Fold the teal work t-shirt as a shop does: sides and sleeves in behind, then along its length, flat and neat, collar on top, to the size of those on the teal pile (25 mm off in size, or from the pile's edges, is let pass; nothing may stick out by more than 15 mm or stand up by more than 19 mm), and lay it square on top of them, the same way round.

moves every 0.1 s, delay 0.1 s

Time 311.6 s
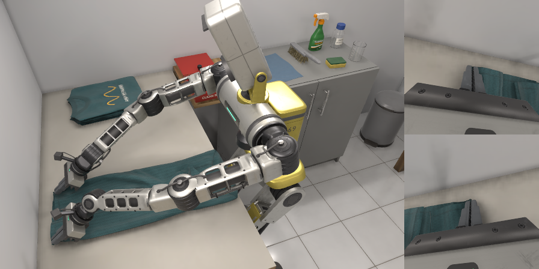C543 R365741430430567474465500594002e450688497 L379741381429567477469500595003e488687386

R501484500499489501500e494490518 L501483499500511502500
R502477500499486502500 L502477499499514502500
R503473500499484502500 L503473500499516502500
R505469501498483502500 L505468501500517503500
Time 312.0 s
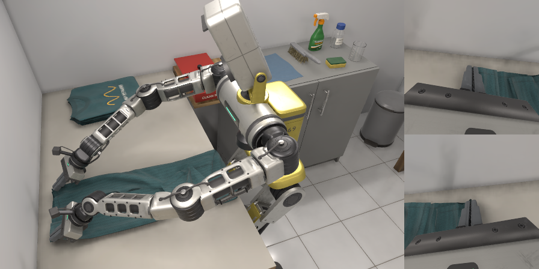C543 R365733430434565462449499586002e448684506 L380733380424565489486500599002e492683373

R506468502498484502500 L507468502501516503500
R504479501499490501500 L505479501500510501500
hold
R500501500
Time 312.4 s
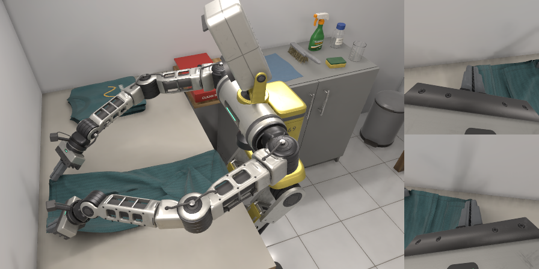C543 R367722430441562449434500575002e447680512 L382722381422563504505500600002e495680366

hold
hold
L500500500
hold
R500500500
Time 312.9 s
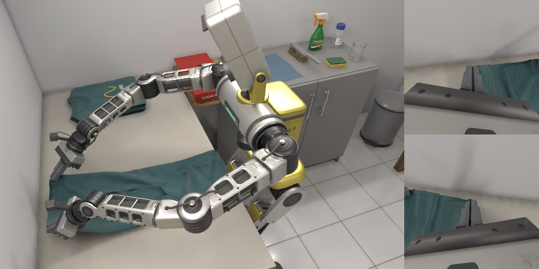C543 R367723430441563449434500575002e447680512 L382722381422563503504500600002e495680366

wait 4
R501497500500498500500 L501498501500502501500
R503494501500495501500 L503495501500505501500
R505490502499491501500 L506490501500509501500
R509485502499487501500 L509485502501513501500
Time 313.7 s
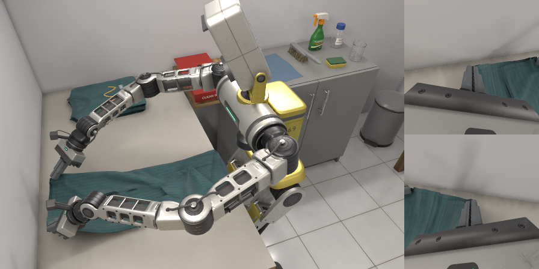C543 R369720430445562444429500570002e447680515 L383720381422562509512500599002e497680364

R513479503499485501500 L513479504501515502500
R517475505498484501500 L518476506500516502500
R522472507498483501500 L523473507500516502500
R525471508498483501500 L526471508501517502500
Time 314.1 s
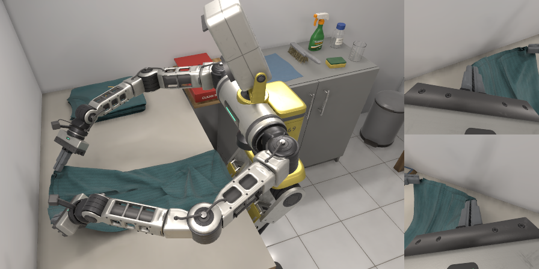C543 R376710433458560431415500552002e448678524 L391710383424559527534500594002e503679355

R528471508498484501500 L529472509501517502500
R530473509498484501500 L531473511501516502500
R531474510498483501500 L532474511502516501500
R532475511498483500500 L532476511502517501500
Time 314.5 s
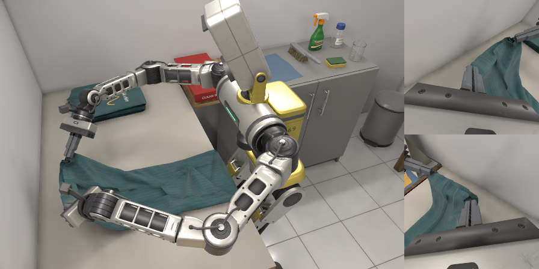C543 R389697437475556421404499529002e450677533 L404697387432557546556500583002e512677348

R532477511498484500500 L533478511501517502500
R533479511498484500500 L534479511501516502500
R535480511498483500500 L535480512502516501500
R534482511498483499500 L534482512502517500500
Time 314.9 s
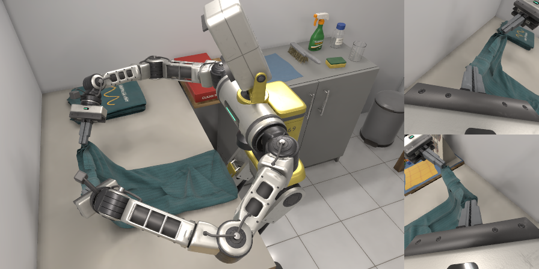C543 R404687441495554416400499505002e452676540 L419688392444554563575501566002e518677343

R532485510498483499500 L531485510502517500500
R528488509498484499500 L528487509502516501500
R523491507499485499500 L523491508502515501500
R518493505499486500500 L519493506502514500500
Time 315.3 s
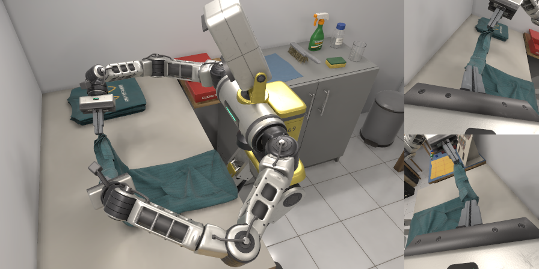C543 R416681445516551416402500481002e453676542 L432682396460551576588500547002e521677341

R512496503499489500500 L512496504501511500500
R507498502499494500500 L507498502500507500500
R503499501499497499500
R501500501 L501499501
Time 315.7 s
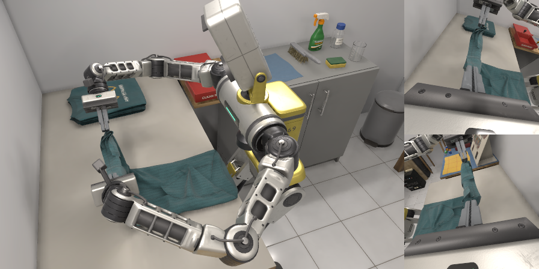C543 R420680447526550417405500470002e453677541 L436680397469550581593500536002e520677342

hold
hold
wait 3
R499500502 L501500498
R499500504 L501500495
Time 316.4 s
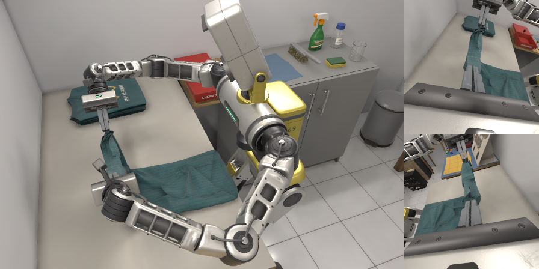C543 R420680447526550417405500470002e453677541 L436680397469550580593500536002e520677342

R498500506 L502500494
R498500507 L503500493
R498500506 L502500494
R499500504e501497503 L501500495
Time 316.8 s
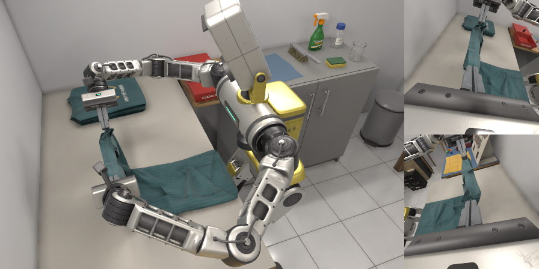C543 R419680449526550417405500470002e454677542 L437680395469550580593500536002e521677341

R499500502e501495503
Re500497501
Le502498499
hold
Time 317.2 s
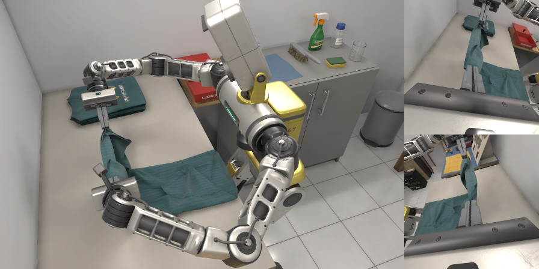C543 R419680450526550417405500470002e454676543 L437681394469550580593500536002e522677341

hold
hold
hold
hold
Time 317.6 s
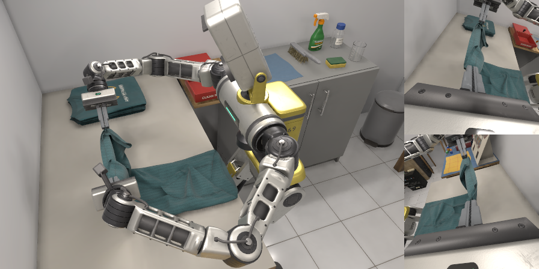C543 R419680450526550417405500470002e454676543 L437680394468550580593500537002e522677341

B499500500
R500500501 B492500500
B478500500
B463500500
R502498501500500501500 L503498501500500501500 B452500500
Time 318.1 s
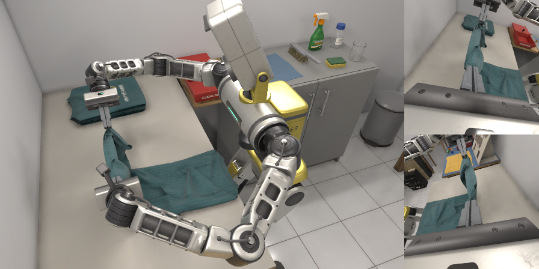C543 R424681452526550417405501470002e462676546 L442681396469550581593500536002e530677344

B446500500
B444500500
B447500500
B455500500
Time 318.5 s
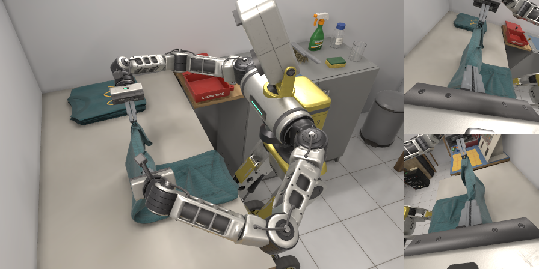C543 R447680460526550417405500470002e485676554 L465680404468550581593500536002e553677352

B467500500
B482500500
hold
hold
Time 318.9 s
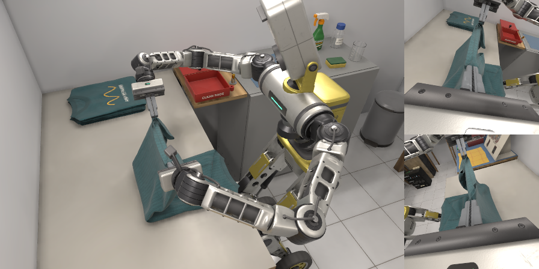C543 R459680464525550417404500470002e494676557 L478680408468550580593501537002e562677355

hold
hold
hold
hold
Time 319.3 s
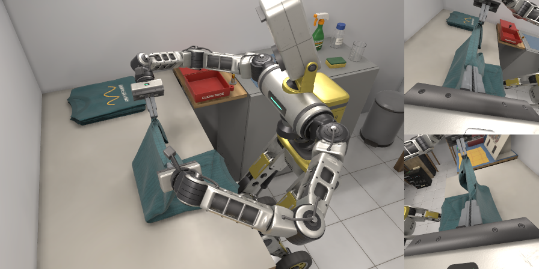C543 R458680464526550417405500470002e493676557 L477680408468550581593500536002e562677355

R500500500
hold
hold
hold
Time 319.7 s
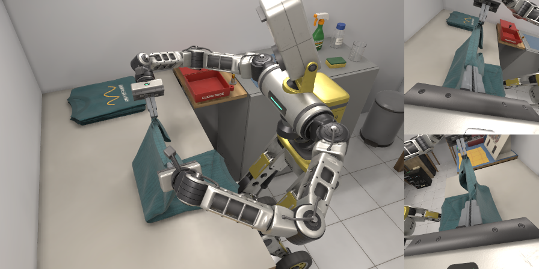C543 R459680464526550417405500470002e494676557 L477680408468550581593500536002e562677355

R502500501500498500500 L502500500500502500500
R504500501501496500500 L504500501499504499500
R507500502502493501500 L507500503498508499500
R511499504502490501500 L511500504498511500500
R515500506502488501500 L516500504498512500500
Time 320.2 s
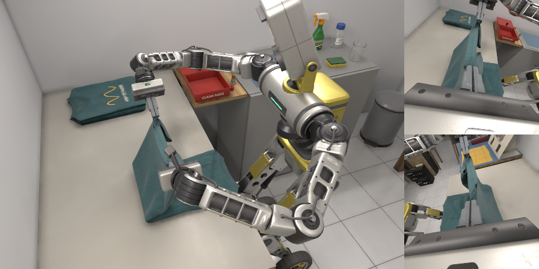C543 R461680465532552420407500463002e493675555 L479680409476552582596500528002e560676356

R518501506502487502500 L520500506497513500500
R522502507502486503500 L523502507497514500500
R525503509502486503500 L526504508497514501500
R526506509502487503500 L527506508497513501500
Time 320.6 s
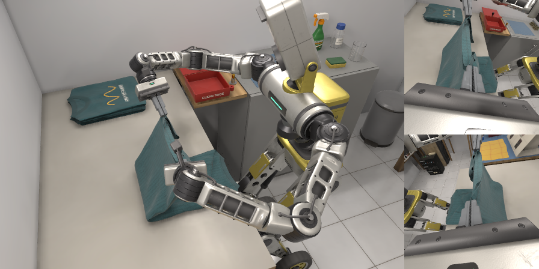C543 R470681467545555430417498445002e493675555 L488681411492555583600501509002e560676356

R527508509502487503500 L527508509496513501500
R526511509501487503500 L526510509496513502500
R524513509501487504500 L525512508497513503500
R523514508501486505500 L524514507497513503500
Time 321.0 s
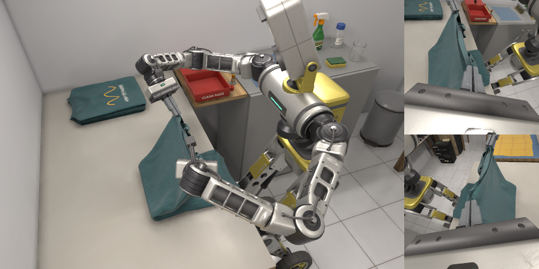C543 R481685471555559441429495430002e494677557 L500685415506559580599505489002e562678355

R522516507501487505500 L523515507497513503500
R521519507500487505500 L522518507497513503500
R520520507500487505500 L521520506496513504500
R519521506500487505500 L519521506496513505500
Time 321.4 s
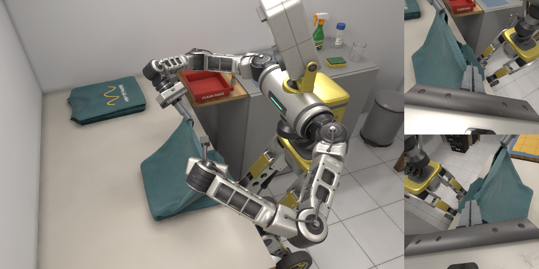C543 R491693474561564453445491417002e495680558 L510692418518564575595509470002e565681354

R517522506499487506500e502503503 L518522506497513505500e504504499
R516523506499488506500 L517523505497513505500
R515523505499488506500 L516524504497512505500
R514524504499488506500 L514525504497512506500
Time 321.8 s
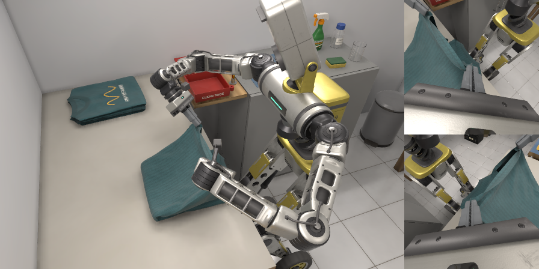C543 R499703477563569464463486408002e496682559 L518702421527569567586514451002e566684354

R513524504498488507500 L513524504497512507500
R511521504498488507500 L511522503497512507500
R508519503498488507500 L509519502497512507500
R506516501497489507500 L507515502498511507500
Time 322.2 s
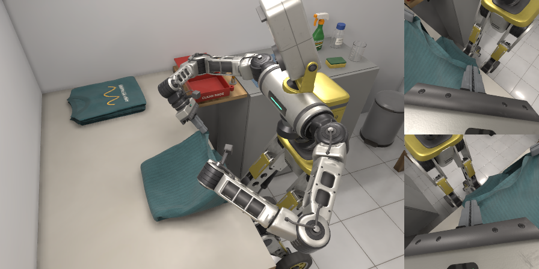C543 R504713478561575473482480404002e496686559 L523713422531575559574520436002e567687354

R505512501497490507500 L506512501498510506500
R504507501498493505500 L504508501498507505500
R502504501499495503500 L502505501499505503500
R501502500
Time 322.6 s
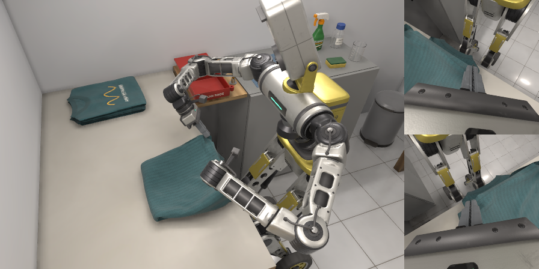C543 R506717479557579478496476403002e496687558 L526717423531579553563524426002e567688355

R500501500
hold
hold
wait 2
R499498499500501499500 L499498499501499499500
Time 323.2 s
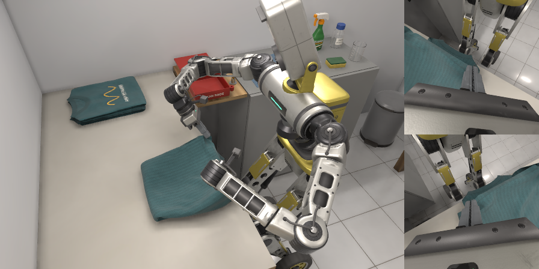C543 R506718479557579479498476403002e496687558 L526718423532579552562524426002e567688355

R498495499501503497500 L498496499501497498500
R497491498502506495500 L496492499502494495500
R495487498502509493500 L494487499503492493500
R492483497502510491500 L492482498504490492500
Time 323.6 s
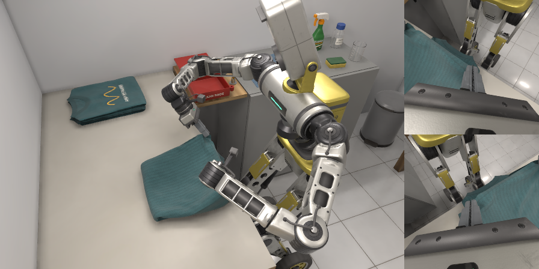C543 R505714478561575475487479403002e496686558 L524714422533575557570522432002e567688355

R490479496502511491500 L490479497504489492500
R487475494502511491500 L487476496504489492500
R484473494501512491500 L484473496505488492500
R482472493501512491500 L482472495505488492500
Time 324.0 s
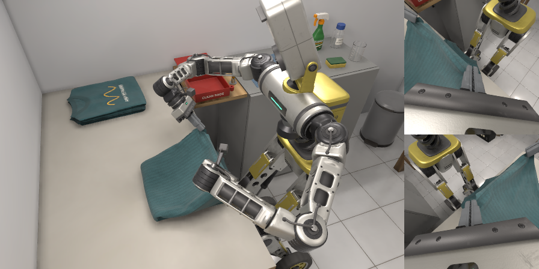C543 R499703476566567466468484407002e495684557 L518703421531567568583516447002e565685355

R481473493501512491500 L480472493505488493500
R479474492500512492500 L478473493505488494500
R478475491500512492500e496490495 L477475493505488494500e494489501
R477476491499513493500 L476477493505487494500
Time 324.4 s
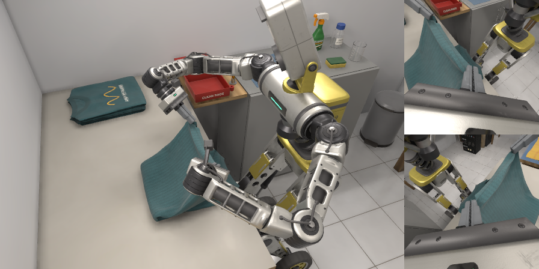C543 R490692473567559455450490414002e493680554 L509691418524559577593510464002e562681356

R475478490499513493500 L475478492505487495500
R474479490499513493500 L473479491506488496500
R473481490498513493500 L472481491506487496500
R472483490498513494500 L472483491505487497500
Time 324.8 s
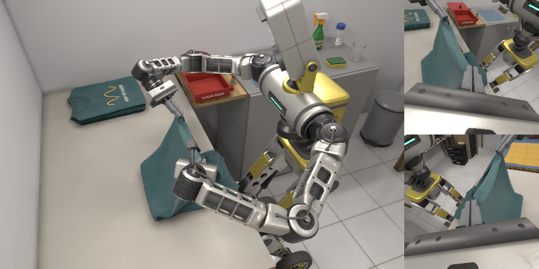C543 R478682468563550440433495426002e491677551 L497682414512550586598505483002e558678357

R471485489498513495500 L471485491505487497500
R470487488497513495500 L469487490505487498500
R469489488497513495500 L468488490505487499500
R469490488497513496500 L469491490506486499500
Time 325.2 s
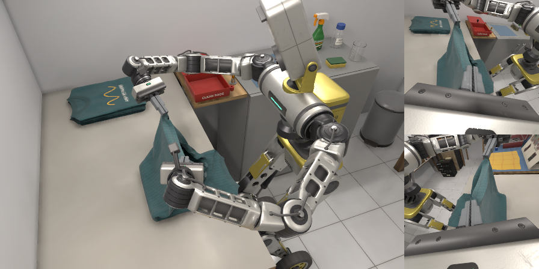C543 R465676464553543427420498440002e489675546 L483676410497543590600502503002e553676360

R470492488496513496500 L470492490506486499500
R473494490496514496500 L472494490505487500500
R476496491496514497500 L475495492505487500500
R480497493496513498500 L480497494505487501500
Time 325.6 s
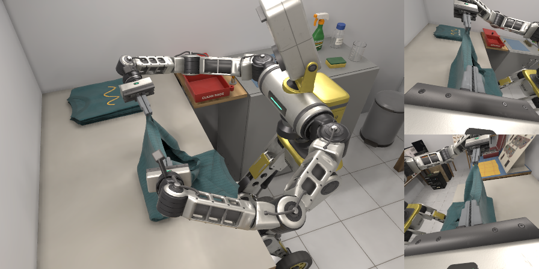C543 R453673459540536415410500457002e488675543 L471673406479536591597500523002e551676362

R485498494496511498500 L485499495504488501500
R490499497497509499500 L490499496503491501500
R494500498498506500500 L494500498502495501500
hold
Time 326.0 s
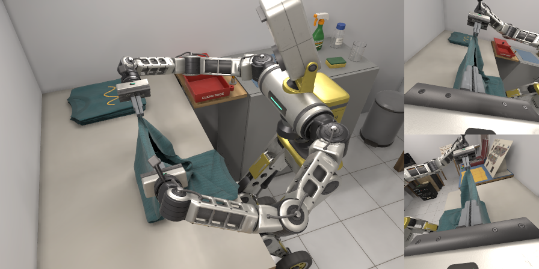C543 R448673457529531409405500470002e489677545 L466673404466531589594500535002e553678360

R499500500 L500500500500499500500
hold
L500500500
hold
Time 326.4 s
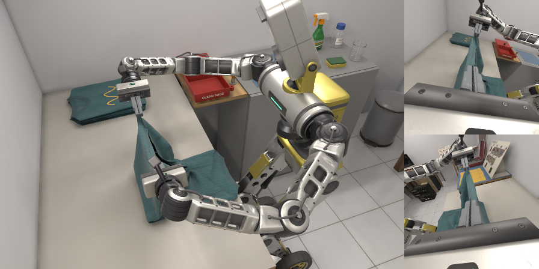C543 R447673457528531409405500470002e489677545 L466673404466531589593500536002e554678360

hold
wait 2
B504500500
B515500500
B530500500
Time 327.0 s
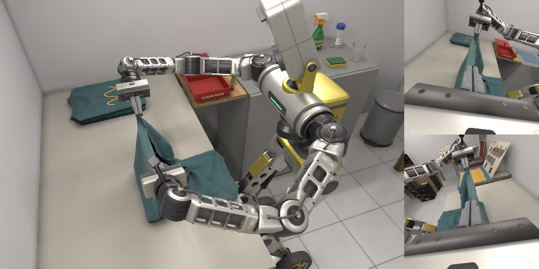C543 R446672456528531409405499470002e487677545 L464672404465531589593501536002e551678359

B543500500
B552500500
B557500501
B556500501
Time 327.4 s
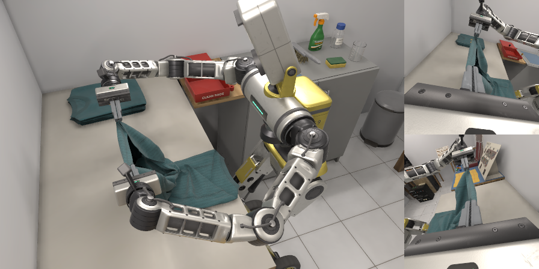C543 R425673449528531409405500470002e466677537 L443673396466531589593500536002e531678352

B549500500
B538500500
B524500500
R501499500500501500500 B509500500
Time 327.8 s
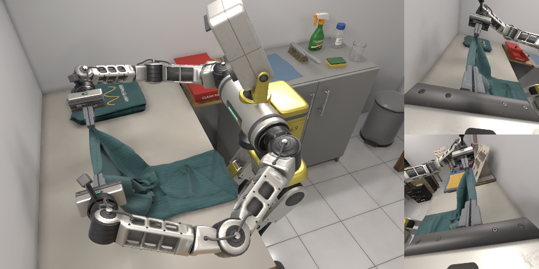C543 R407673443529531409405500470002e449677531 L426673390466531589593500536002e514678346

hold
hold
hold
hold
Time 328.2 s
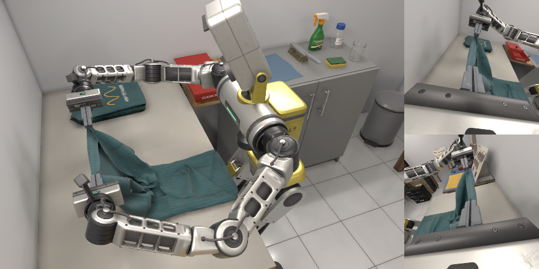C543 R408673443528531409404500470002e450677532 L427673390465531589593500536002e514678346

hold
hold
R498501500500502500500 L498501499500498500500
R495502499501504500500 L496502499499496499500
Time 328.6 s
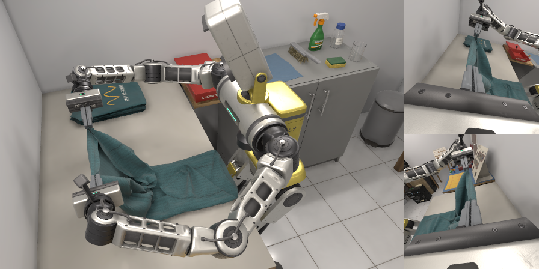C543 R408673443527531409404500471002e450677532 L426673390465531588593500537002e514678346

R492504498502507501500 L492504497498493499500
R488506497503510501500 L488506496497490499500
R483509496503513500500 L484509494497487498500
R480512495503514501500 L480512493497486498500
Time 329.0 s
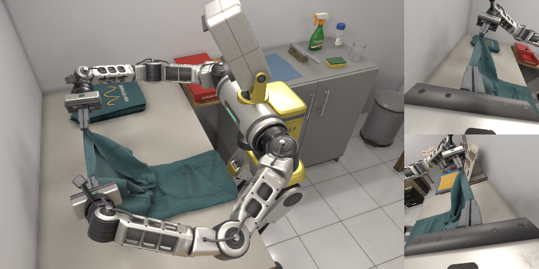C543 R402676442514535407401500485002e450677534 L421676389453535581587500550002e516678345

R477515494504514501500 L477515492497486498500
R474518493504514500500 L475518491497486498500
R473520493503514500500 L474521490497486498500
R474522493504514500500 L474522491497487498500
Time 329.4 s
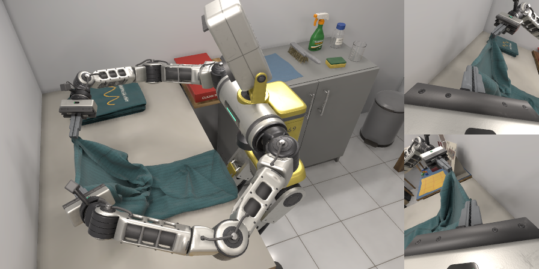C543 R391684439494540408400500506002e450678532 L410684385439540568574500567002e514679346

R475523493504514500500 L475523492497486497500
R476523493504513500500 L476524492497486497500
R477525494504513499500 L477525492498486498500
R478526495503514499500 L478527492498486497500
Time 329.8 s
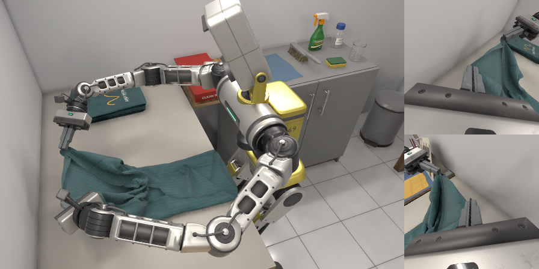C543 R381694436477546414403500526002e449679528 L399694381428545553559500581002e510680349

R479527495503514499500 L480528493498486497500
R481529495504514499500 L481528493498486497500
R482529496504514499500 L482529493498487497500
R483529497503514498500 L483530494498487497500
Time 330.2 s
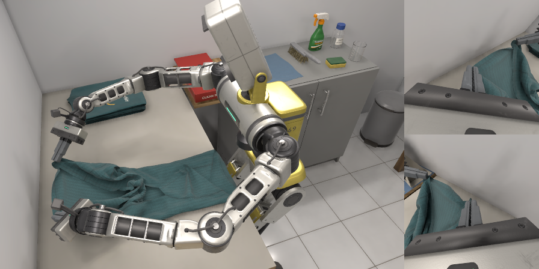C543 R372707434460550423411500546002e448680523 L391707378421550536542500591002e506681353

R484531497503514498500 L484531495499486496500
R486532497503514498500 L485531495499486496500
R488532498503513498500 L487531495499486496500
R490531499503513498500 L489531496499486496500
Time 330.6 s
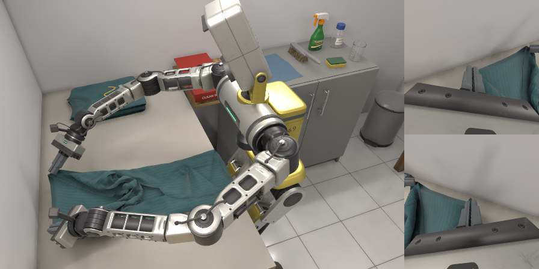C543 R366721432448555435422500563002e447682517 L384721376419555518522500598002e500682360

R492529499503514497500 L491529497499486496500
R494525500503514497500e499497482 L493525497500486497500
R496520501502513497500 L495520498500487497500
R497515501502512498500 L497516499500488497500
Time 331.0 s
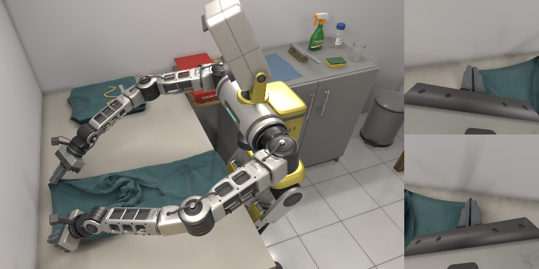C543 R363732432438559449436500577002e447681509 L381732375420559502502500600002e495684368

R499511501502509498500 L498510500500491497500
R499506500501506499500 L499506499500494498500
R499503501
L500501500
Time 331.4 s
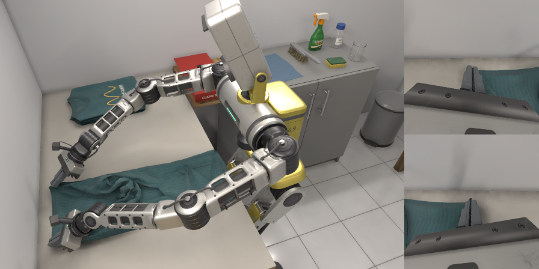C543 R362735433435561456444499583002e447682506 L380735375421562494493500600002e493684371

hold
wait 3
R501500500 L501501501
hold
hold
